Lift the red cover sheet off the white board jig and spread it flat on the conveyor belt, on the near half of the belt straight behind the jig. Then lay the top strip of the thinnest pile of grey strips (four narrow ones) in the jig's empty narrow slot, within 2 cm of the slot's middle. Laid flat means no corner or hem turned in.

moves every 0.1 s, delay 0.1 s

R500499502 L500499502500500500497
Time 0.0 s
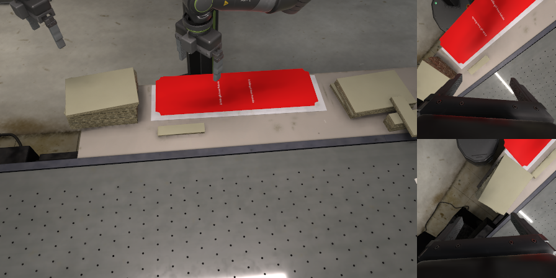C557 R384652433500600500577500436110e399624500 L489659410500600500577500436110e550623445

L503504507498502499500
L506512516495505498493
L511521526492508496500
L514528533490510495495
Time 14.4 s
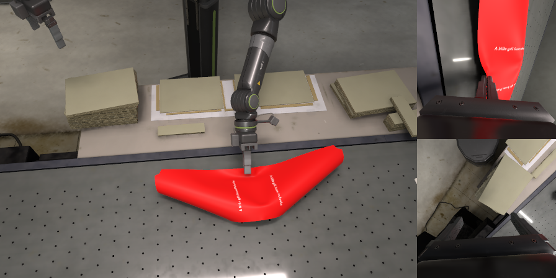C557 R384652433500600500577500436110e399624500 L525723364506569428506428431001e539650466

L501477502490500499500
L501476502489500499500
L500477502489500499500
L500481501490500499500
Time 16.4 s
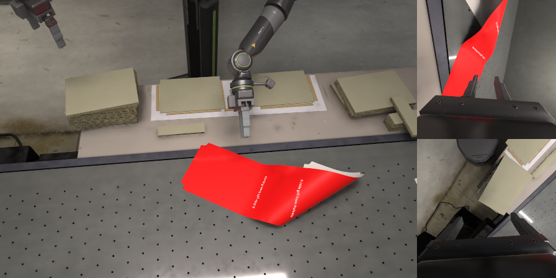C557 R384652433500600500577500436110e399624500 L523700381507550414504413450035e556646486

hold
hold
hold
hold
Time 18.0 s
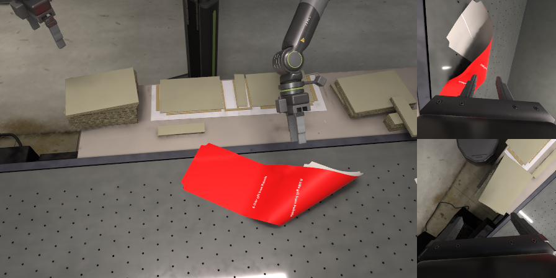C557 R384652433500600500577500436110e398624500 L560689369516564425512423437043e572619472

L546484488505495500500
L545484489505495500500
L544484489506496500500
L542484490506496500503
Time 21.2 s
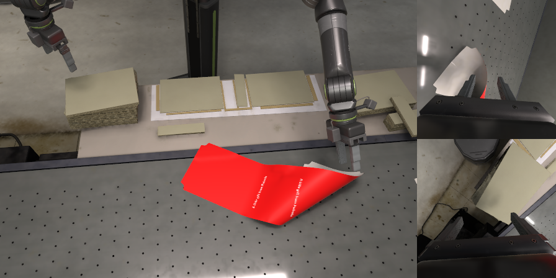C557 R384675433500600500577500436110e398647500 L593703356524575438520434428050e569631457

L492515485
L491514486
L493511489
L496505496
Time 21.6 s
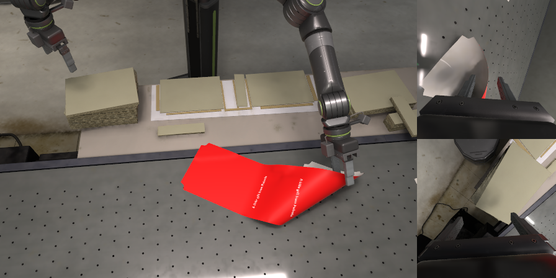C557 R384675433500600500577500436110e398647500 L590709349523575438520434428050e561639451

L498500501
hold
L499497503500500500460
L499498503500500500460
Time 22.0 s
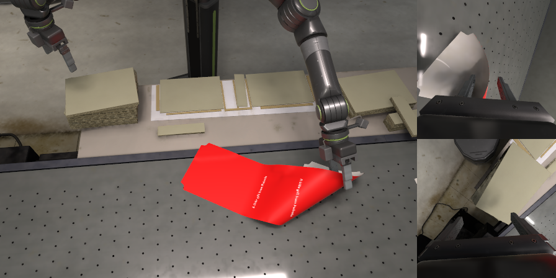C557 R384675433500600500577500436110e399647500 L589710349524575438520434428050e558641449

L499498502499500500460
hold
L499497503500500500460
L499497503500500500471
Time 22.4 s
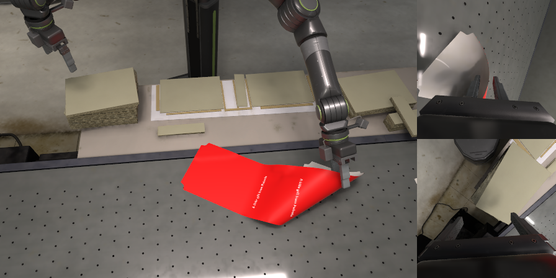C557 R384675433500600500577500436110e398647500 L589710348523575438520433428014e558641449

hold
hold
L499498503
hold
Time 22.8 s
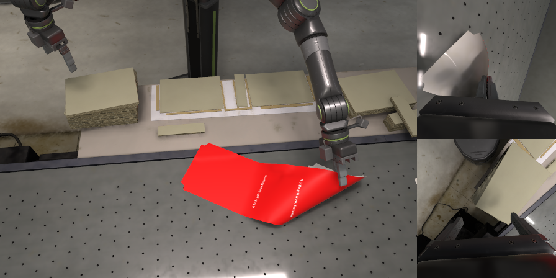C557 R384675433500600500577500436110e398647500 L589710348523574437520433428001e558641449

hold
hold
hold
L498497504
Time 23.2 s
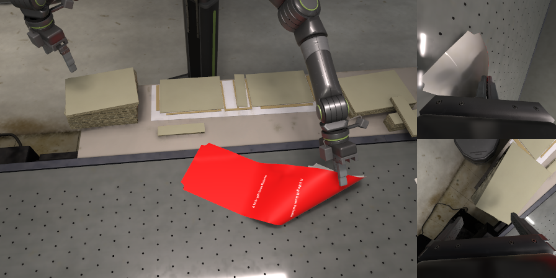C557 R384675433500600500577500436110e398647500 L589710348523574437520433428001e558641449

hold
hold
hold
L496492503499501498500
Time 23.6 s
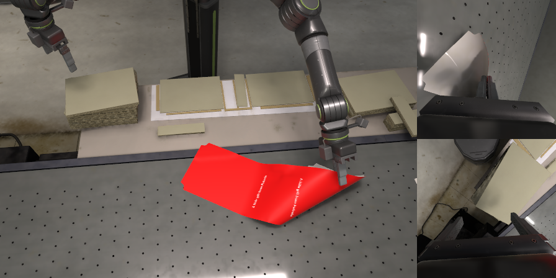C557 R384675433500600500577500436110e399647500 L589710349523574437520433428001e558641449

L493485503498502495500
L489475503496505492500
L484466502495508489500
L478458502494509486500
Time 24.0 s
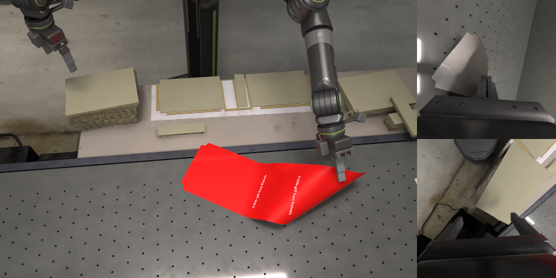C557 R384675433500600500577500436110e399647500 L585700349527568432506428430001e566635455

L473452503493509484500
L469449503492509483500
L465447502493509482500
L462445502493508480500
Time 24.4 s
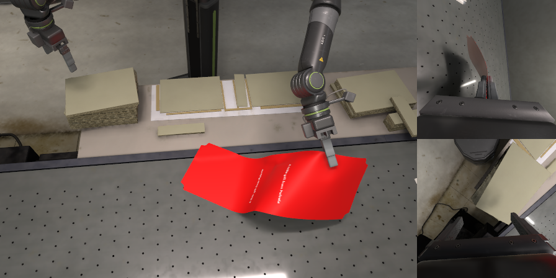C557 R384675433500600500577500436110e398647500 L571679349533552422477424439001e573620457

L459444503493507480500
L456444503494506480500
L454444502494506480500
L452443502494506481500
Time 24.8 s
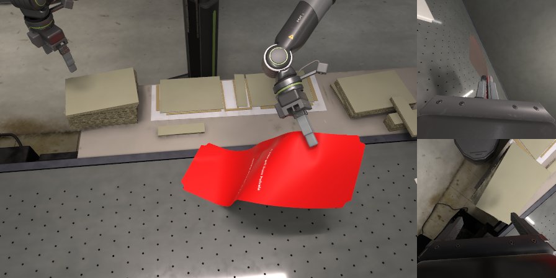C557 R384675433500600500577500436110e398647500 L552655350538533414449430450001e571609453

R500499502 L451444502493505482500
L450445501492505482500
L449447499492505483500
L447450497492504484500
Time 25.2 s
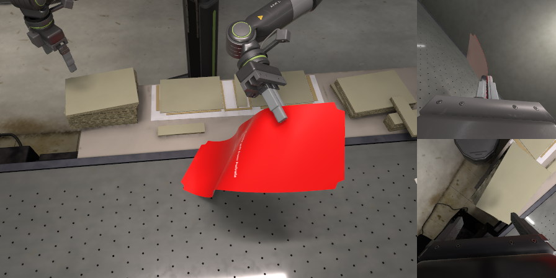C557 R384675433500600500577500436110e398647500 L532633350538516409430440460001e568614448

L446454496492503484500
L445458493492502485500
L444462490493500487500
L444468487494499488500
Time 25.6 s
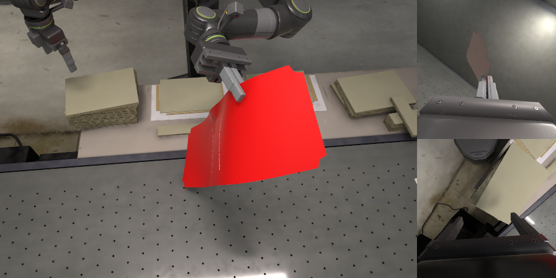C557 R384675433500600500577500436110e399647500 L506612346538496407416455468001e541642436

L443474485494498488500
L445480484495497490500
L447485482496496491500
L451489481497496492500
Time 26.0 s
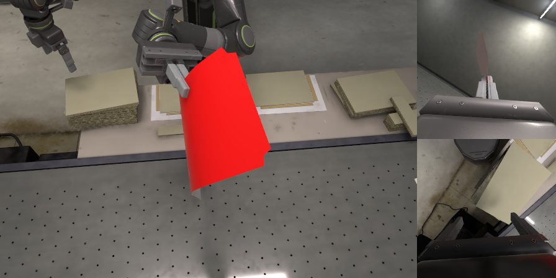C557 R384675433500600500577500436110e399647500 L482603338541483410412466466001e505652429

L453493482498496493500
L457497483498496494500
L461500483498497495500
L467502485498497496500
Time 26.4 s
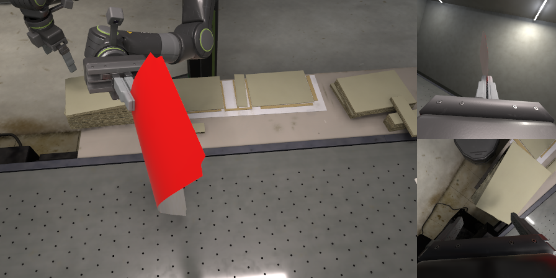C557 R384675433500600500577500436110e399647500 L463601329545477414412473461001e481647427

L474503488499498497500
L482502492499499498500
L490501496499499499500
L496500500
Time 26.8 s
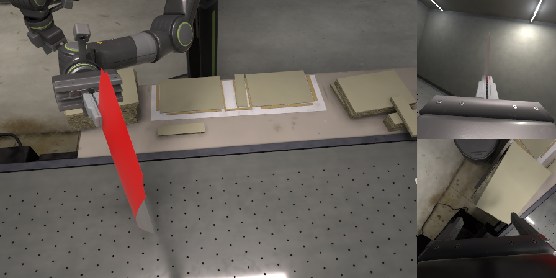C557 R384675433500600500577500436110e399647500 L454603324547473416412476459001e471641426

hold
hold
hold
hold
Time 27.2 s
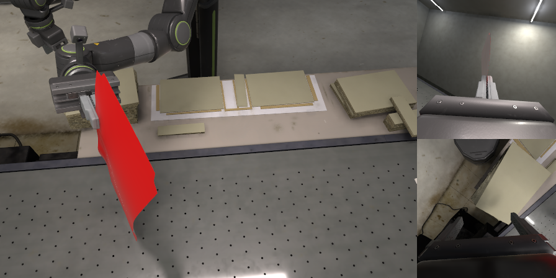C557 R384675433500600500577500436110e399647500 L454603324547474416412475459001e471641426

hold
L501499502
hold
hold
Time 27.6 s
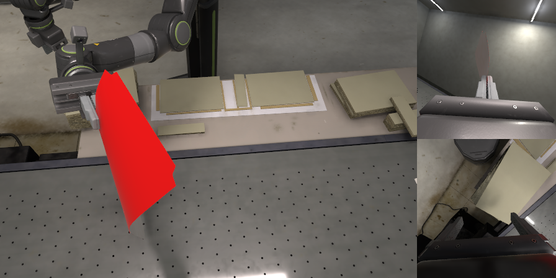C557 R384675433500600500577500436110e399647500 L454603324547474416412475459001e471641426

L501498503
hold
hold
hold
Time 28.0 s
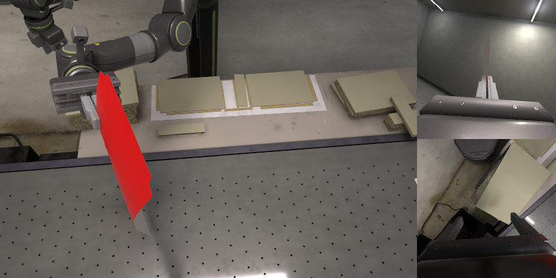C557 R384675433500600500577500436110e399647500 L454603324547474416412475459001e471641426

hold
hold
hold
hold
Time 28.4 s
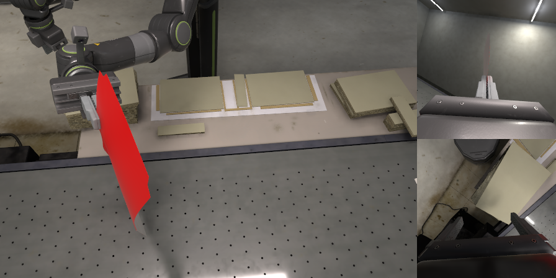C557 R384675433500600500577500436110e399647500 L454603324547474416412475459001e471641426

hold
hold
hold
hold
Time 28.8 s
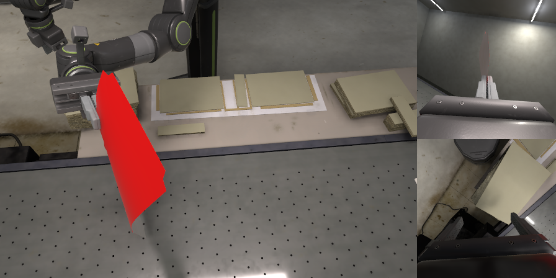C557 R384675433500600500577500436110e399647500 L454603324547474416412475459001e471641426

hold
L507502505502501499500
L515507507503502498500
L526515508505503497500
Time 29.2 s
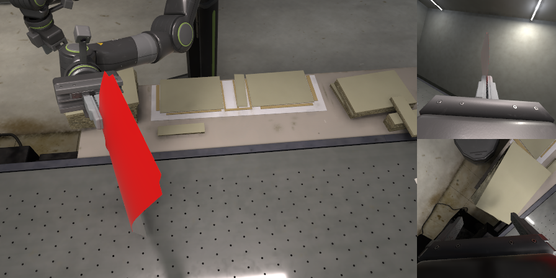C557 R384675433500600500577500436110e399647500 L457605325545475414411478460001e475644427

L536521509506504495500
L544527511506506494500
L549529512506507495500
L552529513505508495500
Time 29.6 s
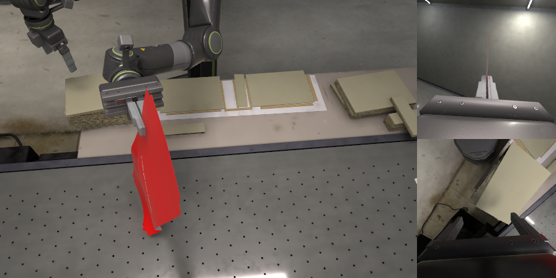C557 R384675433500600500577500436110e399647500 L475617329536481409407488466001e500656431

L553529514504508496500
L553528515503508497500
L553527516501507498500
L552528518499506501500
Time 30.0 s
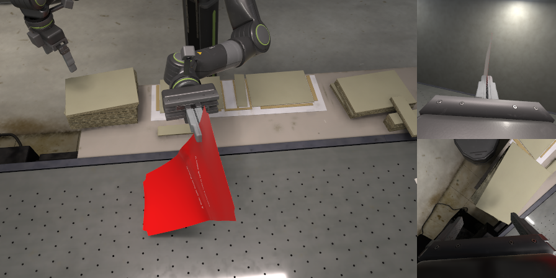C557 R384675433500600500577500436110e399647500 L499630334523483404403494478001e534656441

L551529519499504503500
L549531520498502505500
L548534521498500507500
L546537522498497509500
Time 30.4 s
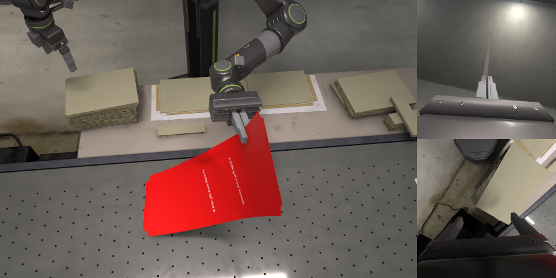C557 R384675433500600500577500436110e399647500 L518643341520482404402488482001e551651451

L544538523498495511500
L542542524499493514500
L538540522499492514500
L523524514500494509500
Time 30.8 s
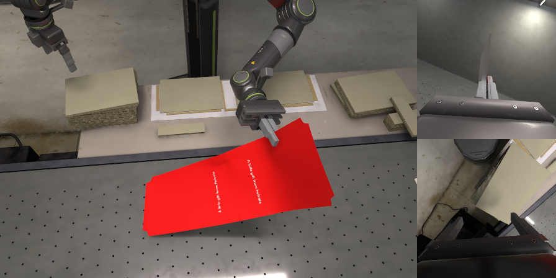C557 R384675433500600500577500436110e398647500 L538661351531485406408470475001e560652462

L508507506500498503500
hold
hold
hold
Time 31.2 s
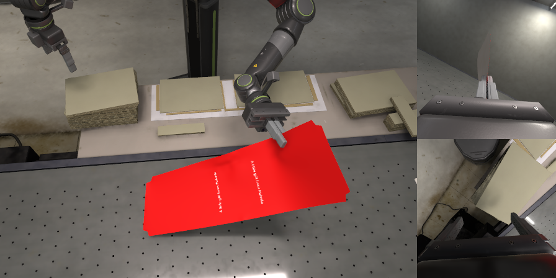C557 R384675433500600500577500436110e398647500 L542665353534487407410466472001e560654465

hold
L499498501
hold
L499499501
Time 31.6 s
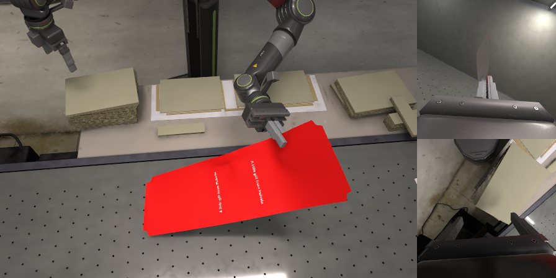C557 R384675433500600500577500436110e398647500 L542665353534487407410466472001e560654465

hold
hold
hold
hold
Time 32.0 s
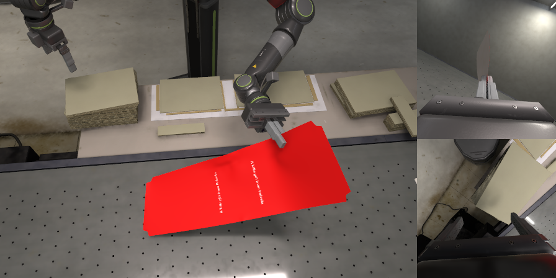C557 R384675433500600500577500436110e398647500 L541665353534487407410466472001e560654465

L516519508501495508500
L532540514502490515500
L537549516503488517500
L535548515504487518500
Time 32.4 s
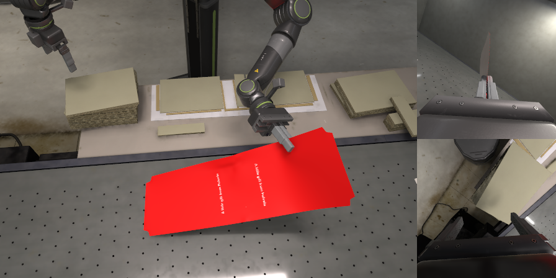C557 R384675433500600500577500436110e398647500 L552680357547496412422452461001e558658468

L531548513505486519500
L526547512506485520500
L522546512507484523500
L519544512508484525500
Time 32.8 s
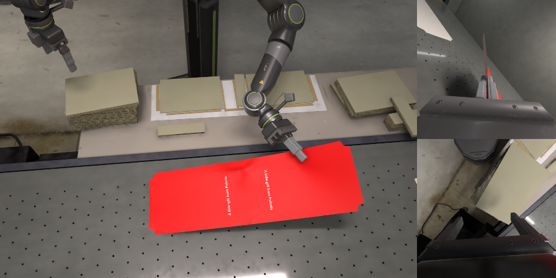C557 R384675433500600500577500436110e398647500 L565702362562521425451436441001e554662467

L514540512508483525500
L510537512508482525500
L506532511508482524500
L504526511508484520500
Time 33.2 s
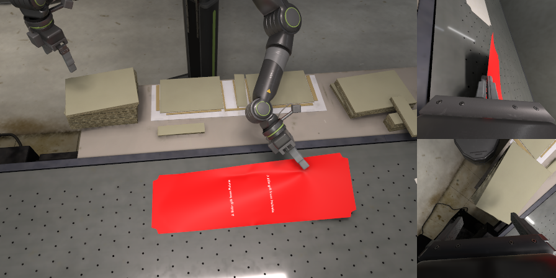C557 R384675433500600500577500436110e398647500 L568719366565554446494433426001e551661461

L504518509506487514500
L503511507504491509500
L503504506503495504500
hold
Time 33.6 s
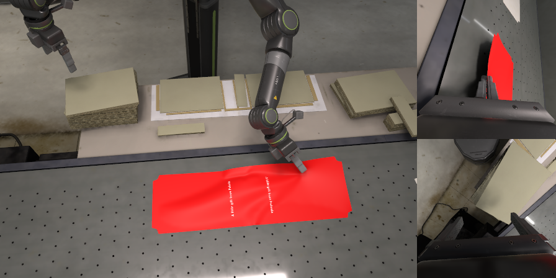C557 R384675433500600500577500436110e399647500 L569725367561567458515438423001e549660457

hold
hold
hold
L500498502500500500500
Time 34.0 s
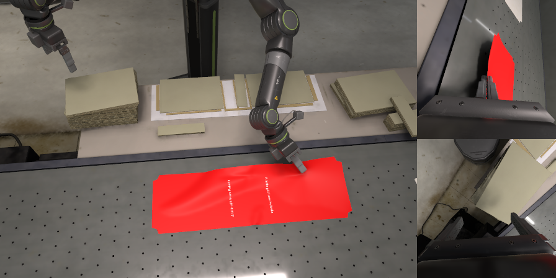C557 R384675433500600500577500436110e399647500 L569725367561567458515438423001e549660457

hold
hold
hold
L501498503
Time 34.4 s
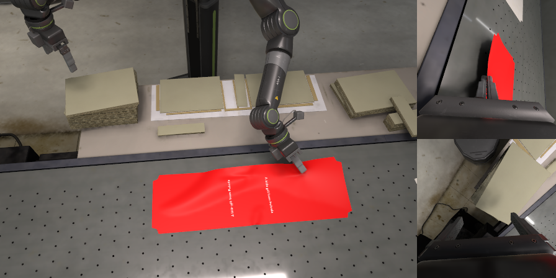C557 R384675433500600500577500436110e399647500 L568725367560568458516438423001e549659457

R500499502 L500498502500500500500
hold
L500498502
hold
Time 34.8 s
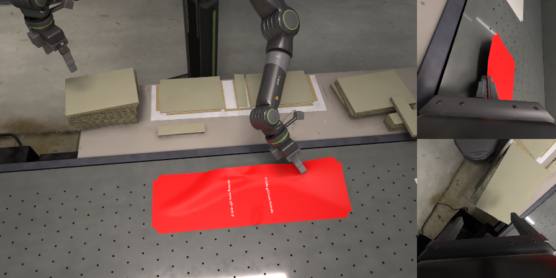C557 R384675433500600500577500436110e399647500 L568725367560568458516438423001e549659457

L500498502500500500500
hold
hold
hold
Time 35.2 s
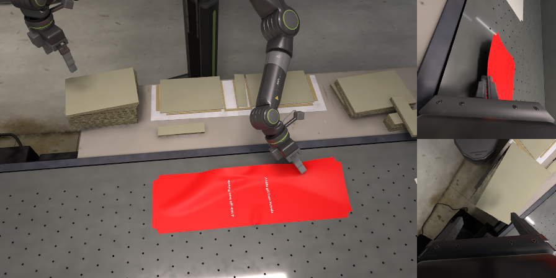C557 R384675433500600500577500436110e399647500 L568725367560568458516438423001e549659457

L499498502500500500513
R499499502
hold
hold
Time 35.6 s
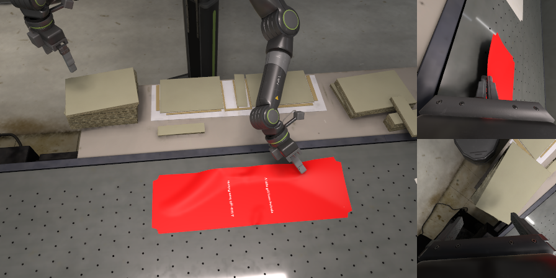C557 R384675433500600500577500436110e398647500 L568725367560568458516438423012e549659457

hold
hold
L500498503
L499496515501499498500
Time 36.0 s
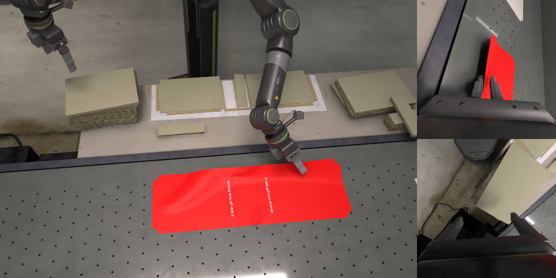C557 R384675433500600500577500436110e398646500 L568725367560568458516438423014e549659457

L496493528501499497500
L489491533501500500500
L481491530502501502500
L466492524505502505500
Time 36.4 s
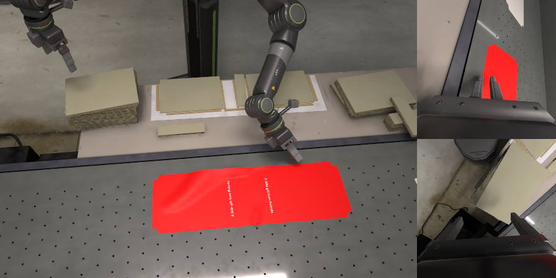C557 R384675433500600500577500436110e398647500 L563722379560569459515440421014e557658466

L452493519508504509500
L446492516509504511500
L444492516510504511500
L444492517510505511500
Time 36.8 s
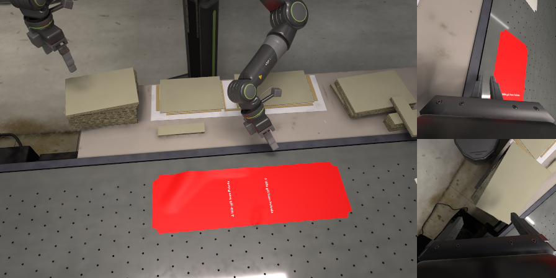C557 R384675433500600500577500436110e398646500 L544719386549580465518451415014e557659466

L444493516510505511500
L444495516510504511500
L443498516510504511500
L444501517509504511500
